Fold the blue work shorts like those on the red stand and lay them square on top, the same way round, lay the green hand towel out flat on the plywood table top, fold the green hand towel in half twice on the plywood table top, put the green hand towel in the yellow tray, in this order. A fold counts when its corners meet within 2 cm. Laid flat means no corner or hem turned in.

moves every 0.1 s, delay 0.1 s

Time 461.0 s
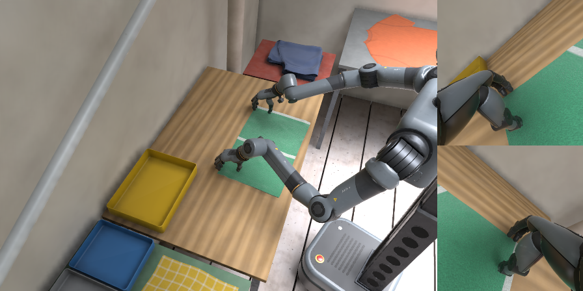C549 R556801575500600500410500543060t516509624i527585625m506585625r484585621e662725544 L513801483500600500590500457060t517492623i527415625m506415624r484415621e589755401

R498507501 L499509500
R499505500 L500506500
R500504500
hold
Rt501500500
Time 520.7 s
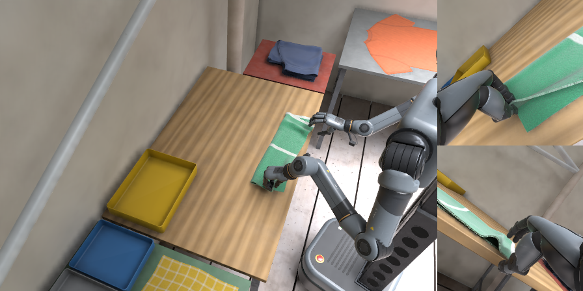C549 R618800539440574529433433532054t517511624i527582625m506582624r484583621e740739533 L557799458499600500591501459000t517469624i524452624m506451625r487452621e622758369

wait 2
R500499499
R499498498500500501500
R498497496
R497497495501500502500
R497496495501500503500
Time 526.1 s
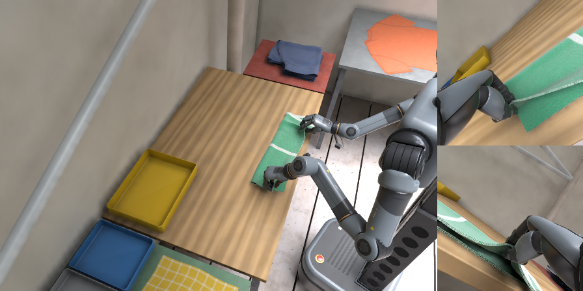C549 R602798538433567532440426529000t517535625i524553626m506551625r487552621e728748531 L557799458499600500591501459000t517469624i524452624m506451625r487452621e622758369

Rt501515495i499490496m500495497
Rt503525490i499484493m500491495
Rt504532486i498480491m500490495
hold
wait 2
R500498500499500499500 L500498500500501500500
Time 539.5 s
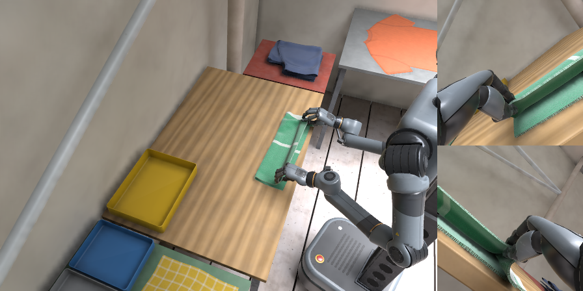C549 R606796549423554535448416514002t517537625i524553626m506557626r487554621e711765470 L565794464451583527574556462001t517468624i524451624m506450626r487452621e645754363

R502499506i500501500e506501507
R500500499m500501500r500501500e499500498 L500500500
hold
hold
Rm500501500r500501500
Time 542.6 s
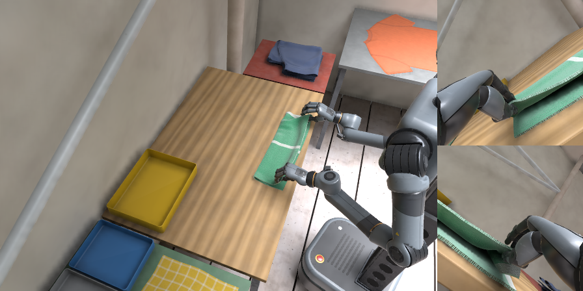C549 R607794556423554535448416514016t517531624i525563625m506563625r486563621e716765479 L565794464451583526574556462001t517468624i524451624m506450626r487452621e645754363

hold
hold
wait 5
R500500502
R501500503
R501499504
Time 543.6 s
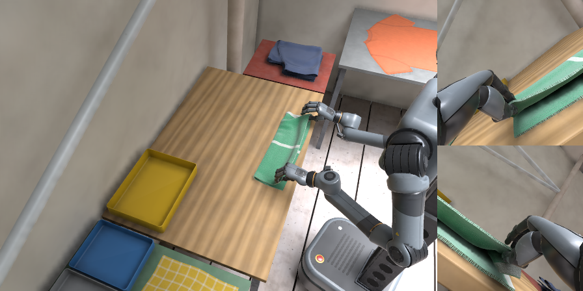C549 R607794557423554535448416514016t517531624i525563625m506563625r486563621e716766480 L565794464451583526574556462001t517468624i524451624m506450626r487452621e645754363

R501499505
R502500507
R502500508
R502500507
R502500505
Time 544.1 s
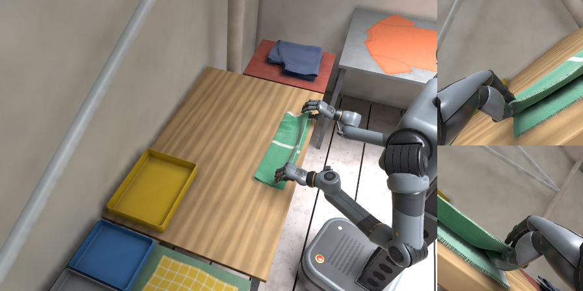C549 R608794561423554535448416514016t517531624i525563625m506563625r486563621e716766483 L565794464451583526574556462001t517468624i524451624m506450626r487452621e645754363

R502500504
R501500503
hold
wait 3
R500500500t500505500i499494500m500495500r500495500
hold
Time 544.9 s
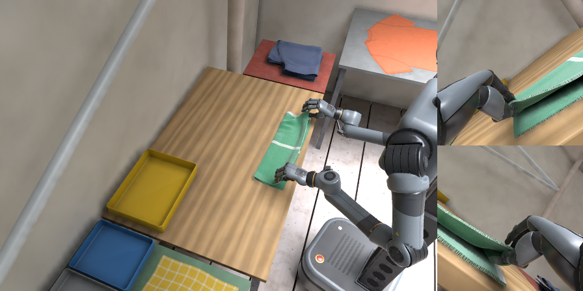C549 R609794562423554535448416514016t517531624i525563625m506563625r486563621e716766484 L565794464451583526574556462001t517468624i524451624m506450626r487452621e645754363

Rt500505500i499493500m500495500r500495500
Rt500505500i499493500m500495500r500495500
R500500500t500505500i499493500m500495500r500495500
Rt500505500i499492499m500495500r500495500
Rt500508499m500494499r501494500
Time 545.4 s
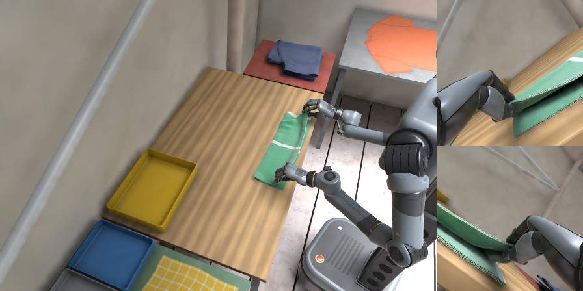C549 R609794562423554535448416514003t517536624i524555626m506555625r487555621e716766484 L565794464451583526574556462001t517468624i524451624m506450626r487452621e645754363

Rt500504499i500495499m500493499r501494500
Rt500510497i499494498m500496498
Rt502521493i499487495m500494496
Rt503531488i499483493m500492495
Rt504534486i499482492m500491495
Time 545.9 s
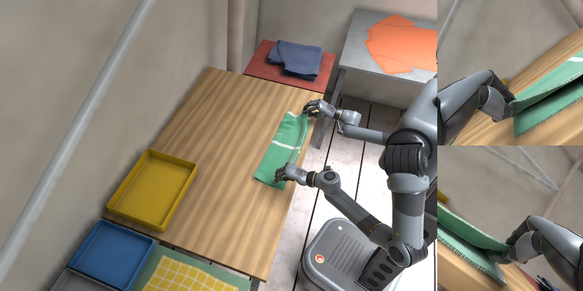C549 R609794562423554535448416514001t517535625i524552625m506553625r487548621e716766484 L565794464451583526574556462001t517468624i524451624m506450626r487452621e645754363

R500501500
hold
R500501500
hold
Rm500490495
R500500500
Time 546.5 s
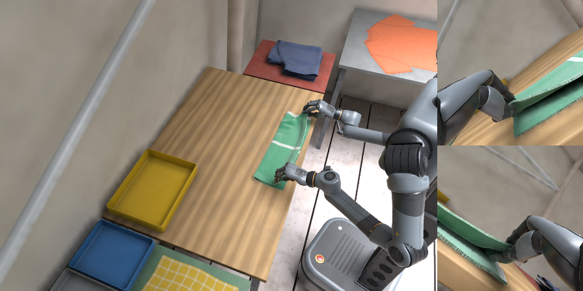C549 R609795562423554535448416514000t517537625i524553626m506553625r487548621e716766484 L565794464451583526574556462001t517468624i524451624m506450626r487452621e645754363

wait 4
R499498500
R499495501499500499500
R498492501498499499500
R498491501498499499500
R497489502498499499500
R497487503498499499500
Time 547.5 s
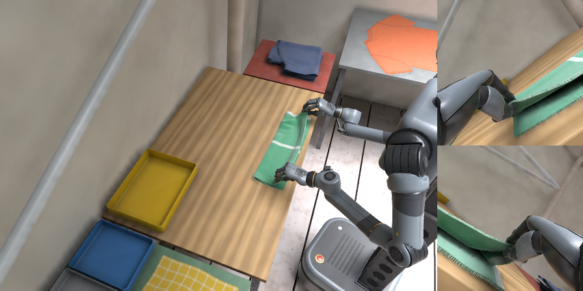C549 R608792563423555533447417516000t517537625i524553626m506553625r487548621e718766486 L565794464451583526574556462001t517468624i524451624m506450626r487452621e645754363

R496486503498499499500
R496487502497499499500
R496488502497499500500
R497490502498499500500
R498491501499499499500
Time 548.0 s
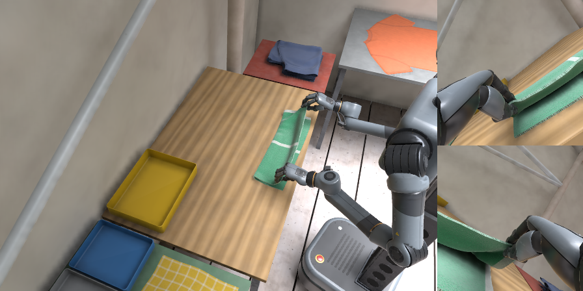C549 R606785564424558529445419519000t517537625i524553626m506553625r487548621e722765492 L565794464451583526574556462001t517468624i524451624m506450626r487452621e645754363

R499494501499499499500
hold
R500499500
hold
hold
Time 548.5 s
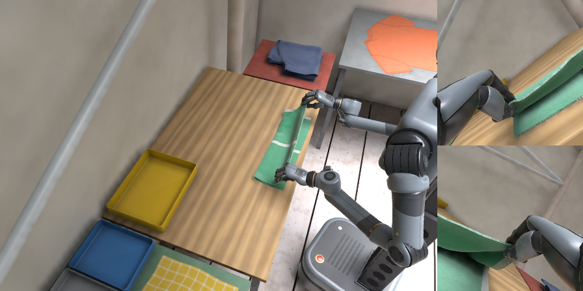C549 R606783564424559527444419519000t517537625i524553626m506553625r487548621e723764495 L565794464451583526574556462001t517468624i524451624m506450626r487452621e645754363

hold
hold
R501502500
R502504500499500499500 L500501500
R504507499
R505510498499500498500 L499502500500500501500
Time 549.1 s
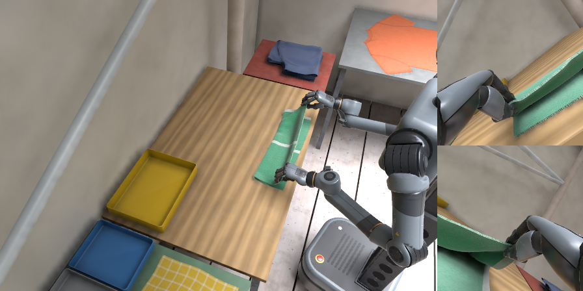C549 R606784564424560526444420520000t517537625i524553626m506553625r487548621e724764495 L565794464451583526574556462001t517468624i524451624m506450626r487452621e645754363

R506512498 L499503500
R506513498499500498500 L500504500500500501500
R505514498499501497500 L500504500500500501500
R504514498 L500504500
R504514498499500498500 L500505500501500501500
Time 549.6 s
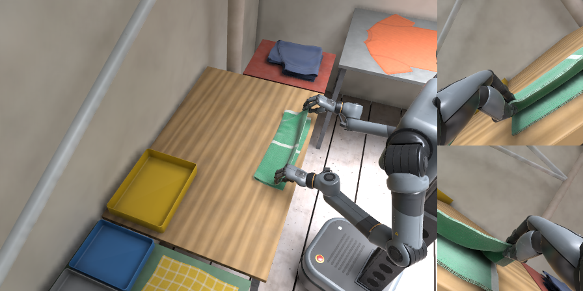C549 R609791563427563526441422521000t517537625i524553626m506553625r487548621e725764493 L565796464449582526573557462001t517468624i524451624m506450626r487452621e644754363

R505514498499500497500 L500506500
R504513498499500497500 L500505500500500501500
R503511498 L501505500
R502509499500500498500 L501504500
R501507499 L500503500
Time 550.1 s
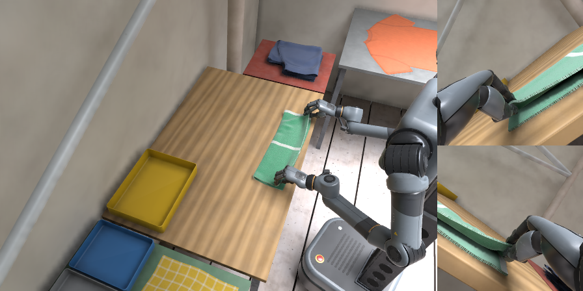C549 R611798562429566525438425522000t517537625i524553626m506553625r487548621e725764492 L565799464448581527572558463001t517468624i524451624m506450626r487452621e644754363

hold
R500500500499500500500 L500501499
hold
hold
hold
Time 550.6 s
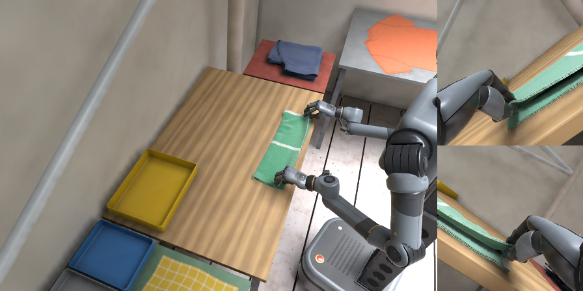C549 R611799562430567525437426523000t517537625i524553626m506553625r487548621e725764492 L565799464448581527572558463001t517468624i524451624m506450626r487452621e643754363

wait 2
Rt503528488i499483493m500492496r500501500 Lt503474490i499513494m500508495r500498500
R500498500t501513495i500495498m500501498r499508500 L500499500t501486496i500501499m500498498r499491501
Rt500496498i501510500m500510499r499513501 Lt500501499i501487501m500489498r499484501
R500498500t500490499i501514500m500512499r499516500 L500498500t500507500i502483501m500484499r498481501
R500498500t500488500i502517500m500511500 Lt500510500i502480500m500485499r499489499
R500497500t500491500i501507499m500505500r499507499 L500499500i501491499m500492500r500495499
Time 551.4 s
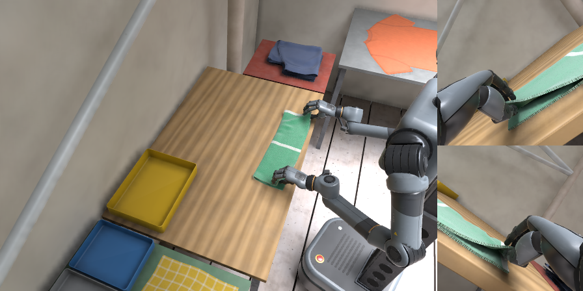C549 R611798562430567525437426523015t517532623i525563626m506564624r486562621e725764492 L565799464448581527572558463016t517470623i525437625m506437624r486435622e644754363

R500497500t500497500i500501499 L500499501t500503500i500498499m500498500
hold
R500499500t500501500i500499500 L500499500t500499500
Ri500499500
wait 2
R502500499 L502500499
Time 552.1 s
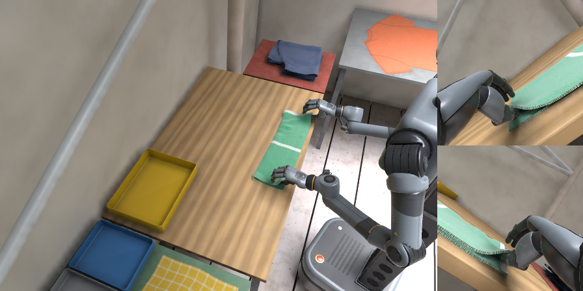C549 R611797562430567525437426523023t517527623i525567625m506567624r486567621e726763493 L565798464448581527572558463025t517474623i525432624m506432624r486433621e644754363

R504500499 L503500499
R506499498 L505500498
R507499497 L507499497
R509500497 L508499496
R510500497 L508500496
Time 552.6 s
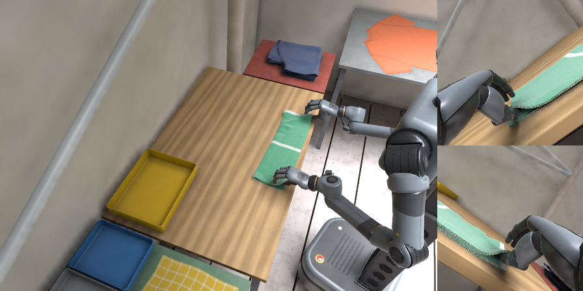C549 R614797561430567525437426523023t517527623i525567625m506567624r486567621e728763491 L568798463448581527572558463025t517474623i525432624m506432624r486433621e645753362

R510499496 L508500496
R510499496 L508499496
R510499497 L509498495
R510498497 L509498495
R509497497 L508497497
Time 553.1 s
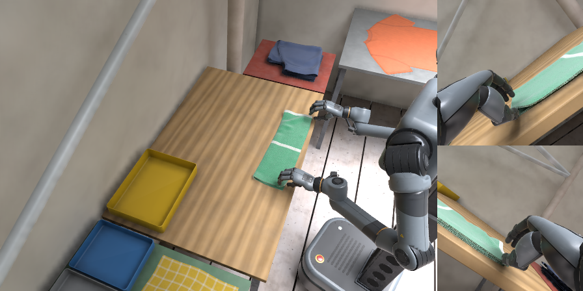C549 R620797559430567525437426523023t517527623i525567625m506567624r486567621e732761489 L572797460448581527572558463025t517474623i525432624m506432624r486433621e647751359

R507497498 L506497497
R506497498 L505498498
R504498499 L503499499
L502499499
hold
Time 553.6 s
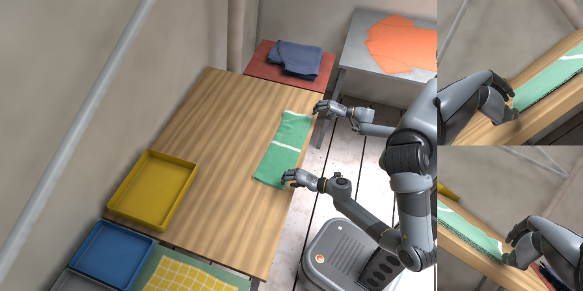C549 R623795557430567525437426523023t517527623i525567625m506567624r486567621e735760487 L575796459448581527572558463025t517474623i525432624m506432624r486433621e649749357

R500500500
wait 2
R502500500 B500500502
R503500501 L499500498 B500500504
R503500502 L499500497500499501500 B500500508
R503500502500501500500e498501494 L499500495 B500500512
R505500502500502500500e498501492 L499500494500499500500 B500500515
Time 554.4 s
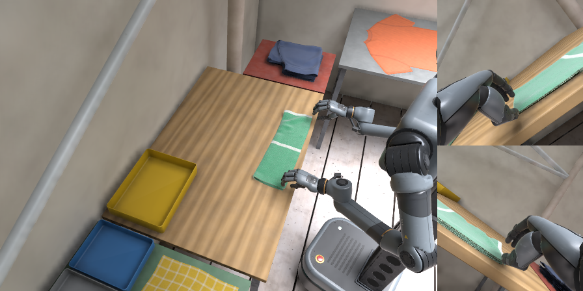C549 R623795557430567524437426522023t517527623i525567625m506567624r486567621e735760488 L575796457447581526572559464025t517474623i525432624m506432624r486433621e650748356

R507500503500502500500 L499500494 B500500516
R510500505500502500500 L500500496500499500500 B500500518
R513500506500503500500 L500500497500498500500 B500500520
R514500507500504500500 L500500498 B500500521
R515500507500504500500 L500500497 B500500522
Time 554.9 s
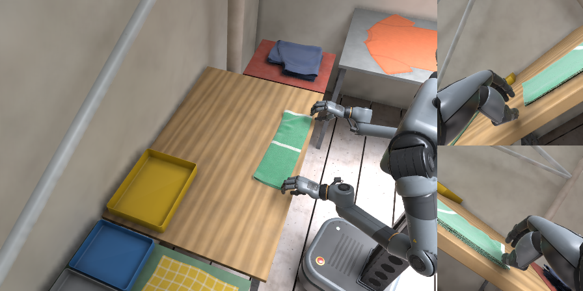C549 R619795556429567522436426521023t517527623i525567625m506567624r486567621e733759488 L573796448445581521575559470025t517474623i525432624m506432624r486433621e656747354

R516500508501504500500 B500500523
R517500508501504500500 L500500498 B500500523
R518500509500504500500 B500500522
R519500509500504500500 B500500521
R518500509500504500500 L500500501 B500500521
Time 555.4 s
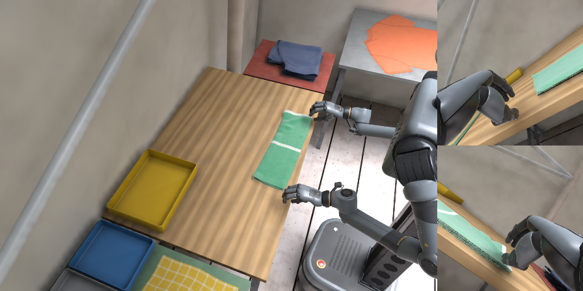C549 R618795555429567522436426520023t517527623i525567625m506567624r486567621e731758487 L573796438444581516578559477025t517474623i525432624m506432624r486433621e663747351

R516500509500504500500 L500500502 B500500519
R515500508500504500500 L500500502 B500500517
R515500507500504500500 L499500503 B500500514
R514500506500504500500 L499500504500501500500 B500500512
R512500506500503500500 L500500504 B500500509
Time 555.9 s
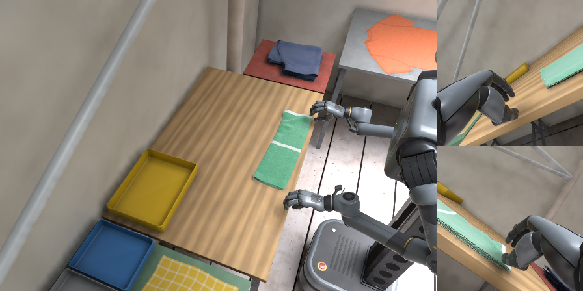C549 R619795555429567523436426520023t517527623i525567625m506567624r486567621e730756487 L572796431443581513579559482025t517474623i525432624m506432624r486433621e668747351

R510500505500502500500 L500500504500502500500 B500500506
R508500504500502500500 L500500505
R506500503 L500500505500501500500
R504500503500501500500 L500500504500501500500
R503500502 L500500503
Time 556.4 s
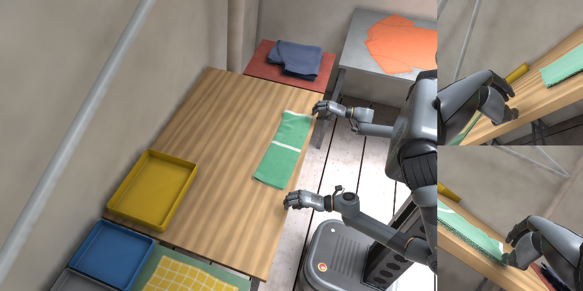C549 R622795557430567524437426522023t517527623i525567625m506567624r486567621e731755485 L573796432443581513579559482025t517474623i525432624m506432624r486433621e669748351

R502500501 L500500502
hold
hold
R498498501499499498500t500498500i500501500m500501500r500501500 L500499497
R495496501499497495500t500493500i501507500m500507500r499507500 L500497494500501500500
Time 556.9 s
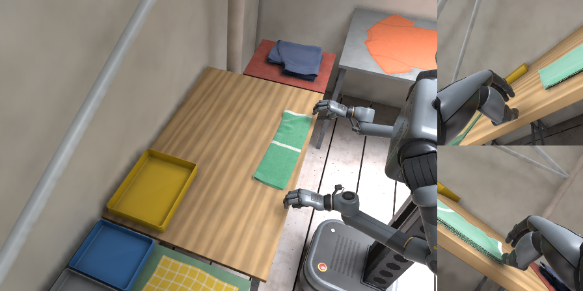C549 R623795557430567525437426522023t517527623i525567625m506567624r486567621e731755485 L573796433443581513579559481025t517474623i525432624m506432624r486433621e669749352

R493495502498496493500t500490500i501510500m500510500r499510500 L499496491500502501500
R491494503497495491500 L499495489500503501500
R488492504496493489500 L499493487501503501500
R486493504496492487500 L499493486501503501500
R486494503496492487500 L499494486500503502500
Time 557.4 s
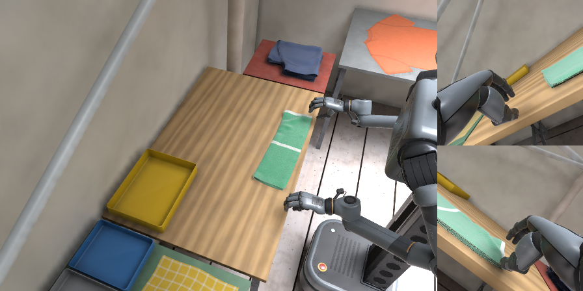C549 R619793558439577515425437520042t517518623i526576625m506577624r485577621e738749504 L572794428442580516577560479025t517474623i525432624m506432624r486433621e668744346

R486495502496493487500 L498494485500503502500
R485497502496493487500 L499495485500503501500
R485498502497493486500 L499495486501503501500
R485500502498493486500 L499496487501503501500
R484500501498493486500 L499496487500503501500
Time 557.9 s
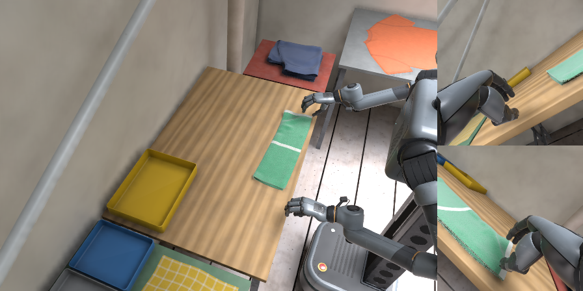C549 R612792559459591502410459513043t517517623i526577625m506577624r485577621e734727541 L572791420442579520575562475025t517474623i525432624m506432624r486433621e665736337

R485501501499493487500 L499497489500503501500
R487502501499494488500 L499497490500502501500
R490503501499495489500 L499498490501502501500
R492503502499495491500 L499497491
R493503500499495492500 L499498492500501501500
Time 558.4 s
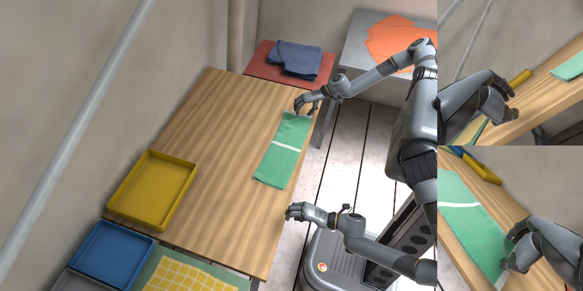C549 R606793560481598496402481503043t517517623i526577625m506577624r485577621e713704561 L571789414441577523572563472025t517474623i525432624m506432624r486433621e660728330

R494504500499496492500 L500498493500502501500
R496506501499496491500 L499498491
R497509500499496491500 L498497490500502500500
R498511500 L499497492500503500500
R500513500501499498500 L499498494
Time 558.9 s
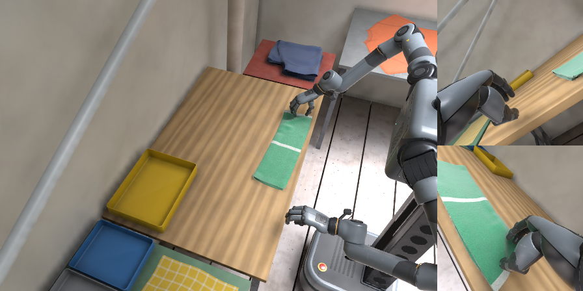C549 R603796561497600493400496496043t517517623i526577625m506577624r485577621e696692566 L571788410441577525571564470025t517474623i525432624m506432624r486433621e657722326

R502510500
hold
hold
hold
R500500499
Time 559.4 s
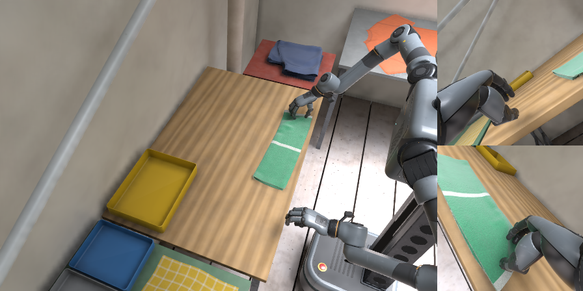C549 R604800561498600493400498495043t517517623i526577625m506577624r485577621e694694566 L570788408442577526570564469025t517474623i525432624m506432624r486433621e655719325

hold
hold
R500500499
R499500499
hold
hold
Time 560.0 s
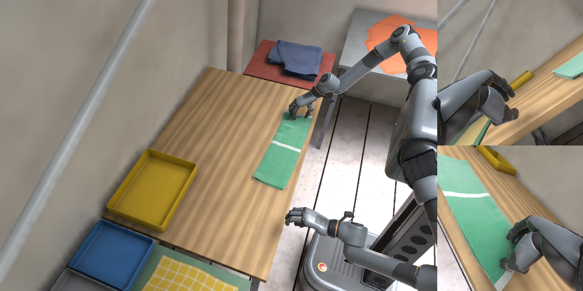C549 R603800561498600493400498495043t517517623i526577625m506577624r485577621e694694566 L570788408442577526570564469025t517474623i525432624m506432624r486433621e655720325

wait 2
R500501500
R500503500
R500503500
R500503500
R500503500
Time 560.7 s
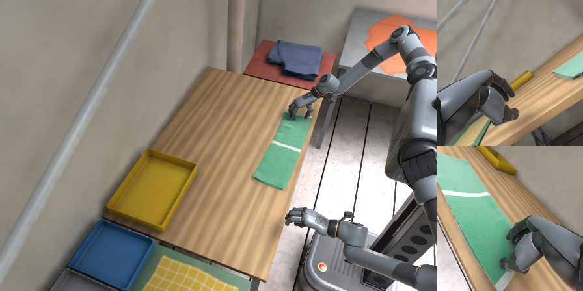C549 R603801561499600493400498495043t517517623i526577625m506577624r485577621e694695566 L570788408442577526570564469025t517474623i525432624m506432624r486433621e655720325

R500503500
R500503500
R500503500
R500503500
R500503500
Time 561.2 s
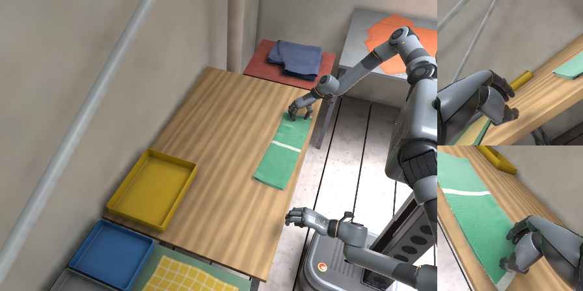C549 R603802561498600493400498495043t517517623i526577625m506577624r485577621e693697566 L570788408442577526570564469025t517474623i525432624m506432624r486433621e655720325

R500500500
Rt500499500m500500501
hold
hold
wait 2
Rm500501500
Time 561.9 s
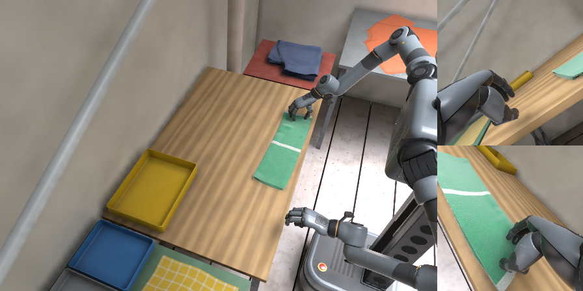C549 R603802561498600493400498495043t517517623i526577625m506577625r485577621e693696566 L570788408442577526570564469025t517474623i525432624m506432624r486433621e655720325

R502501499
R505501498499501500500
R507502496499502500500
R509501495500503500500
R511501494500503500500
R512502493500503500500t500499501
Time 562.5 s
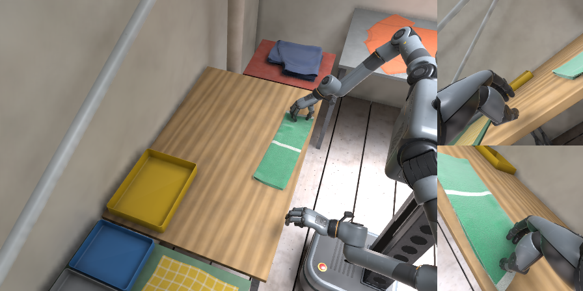C549 R605802559498600493400498498044t517517623i526577625m506578625r485577621e696697566 L570788408442577526570564469025t517474623i525432624m506432624r486433621e655720325

R512502493500503500500
R512501493500503499500
R511502493500504499500m500499499
R511502493500504500500
R512502493500503500500
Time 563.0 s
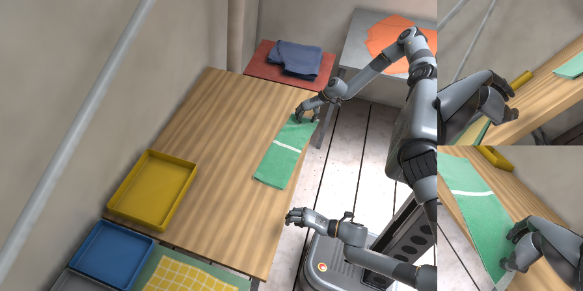C549 R611802556498600494400498504043t517517624i526577625m506577625r485577621e702697565 L570788408442577526570564469025t517474623i525432624m506432624r486433621e655720325

R512501493499503500500
R511501493499503500500t501498500
R511501493500504500500
R511501492500504500500t500499499m500500501
R511501492500503500500t500500499
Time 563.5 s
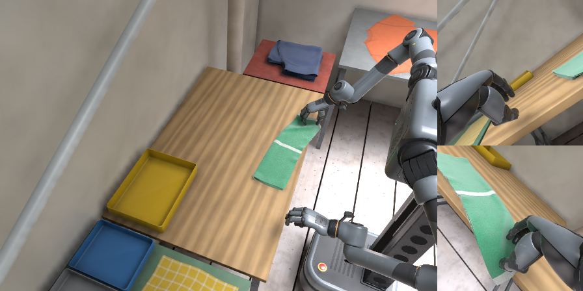C549 R617802552498600493401498510045t517516624i526577625m506577624r485577621e708697563 L570788408442577526570564469025t517474623i525432624m506432624r486433621e655720325

R510501493500503500500t500501500
R508501494
R507502495500502499500m500499500
R505501497
R503501498
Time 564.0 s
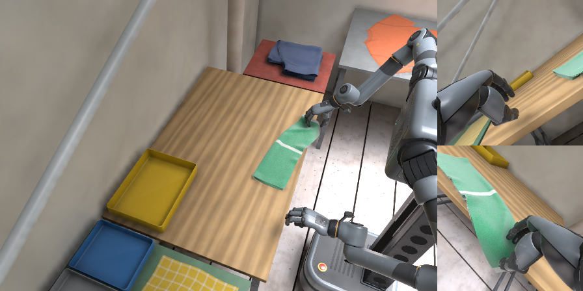C549 R621803548497600494401498515044t517516624i526577625m506577625r485577621e712697562 L570788408442577526570564469025t517474623i525432624m506432624r486433621e655720325

R502501499499500500500
Ri500499500m500499500
hold
hold
hold
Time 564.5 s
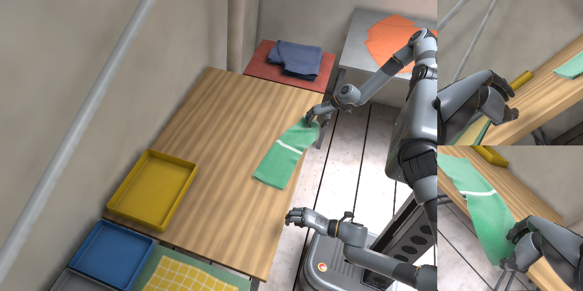C549 R622802548497600493401498516044t517516624i526577625m506577625r485577621e712697562 L570788408442577526570564469025t517474623i525432624m506432624r486433621e655720325

hold
R500499500m500499500
R500498500r500500501
R500497500
R500497500
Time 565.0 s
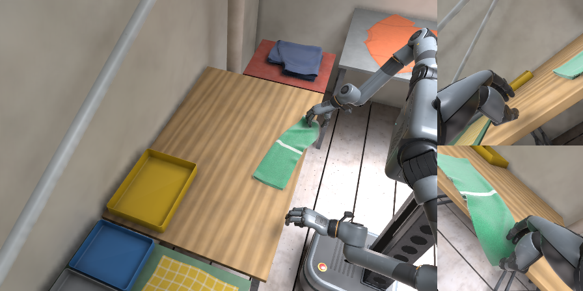C549 R622802548497600493401498516044t517516624i526577625m506577625r485577621e712696562 L570788408442577526570564469025t517474623i525432624m506432624r486433621e655720325

R500498500
R500499500r500500499
Rm500501500
hold
hold
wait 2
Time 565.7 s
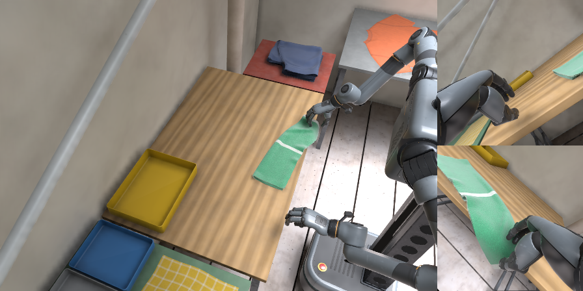C549 R622801548497600493401498516044t517516624i526576625m506577625r485577621e712695562 L570788408442577526570564469025t517474623i525432624m506432624r486433621e655720325

R500500501
hold
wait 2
R501497501501499502500t500497500i500503500m500503500r500503500
R503495501501498504500t500492500i501509500m500508500r499508500
R504493502501496507500t500486500i501514500m500513500r499513500
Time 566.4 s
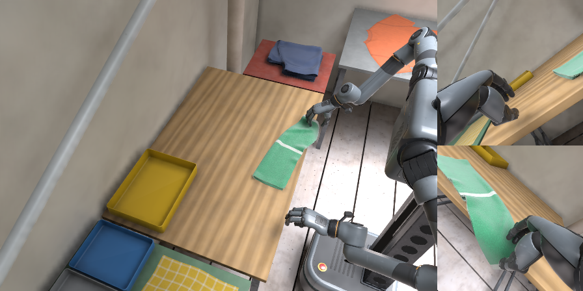C549 R622801548496600494401497515045t517516624i526577625m506578625r485578621e713695562 L570788408442577526570564469025t517474623i525432624m506432624r486433621e655720325

R504491502501495508500t500484500i501516500m500515500r499515500
R506492502501495508500
R505493503502495509500
R506494506502495509500
R507493507502494510500e540546460
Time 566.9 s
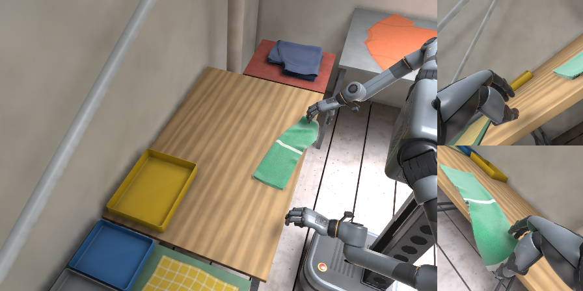C549 R624797549483598496402483506081t517498624i528595625m506595625r483595621e727703554 L570788408442577526570564469025t517474623i525432624m506432624r486433621e655720325

R507494507503494511500e535550454
R507497507503494511500e524546455
R505498506502494511500e513541459
R504500506500493511500
R503502505498493511500
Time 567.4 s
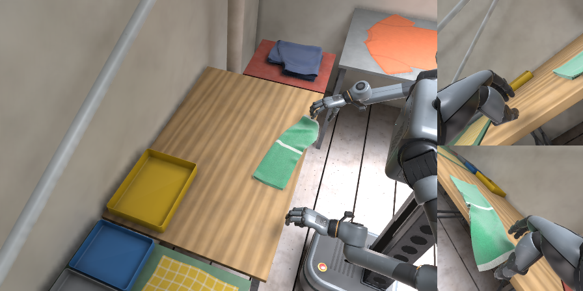C549 R627794552464593497407464493081t517497624i528595625m506595625r483595621e743727531 L570787408442577526570564469025t517474623i525432624m506432624r486433621e655719325

R502503505497493510500
R502505506497493510500
R503506506497493511500
R503506506497493511500
R502506505497493510500
